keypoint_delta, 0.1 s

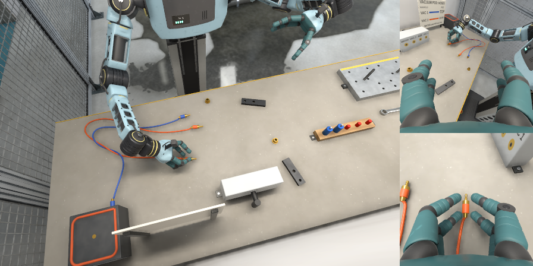R -84 784 290, 71 70 4, 6 -1 -100, 15, tips 19 -16 131, 19 15 130, -19 15 130, -19 -16 130. L 293 544 642, -82 35 -45, -56 -34 76, 112, tips 19 66 131, 19 -66 131, -19 -66 131, -19 66 131. Base. Camera 828, -3 89 45, 100 3 0

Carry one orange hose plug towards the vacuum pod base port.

R501516500500500503499500494t500499501i500501501m500502501r500499501 L500500500500500500500500500
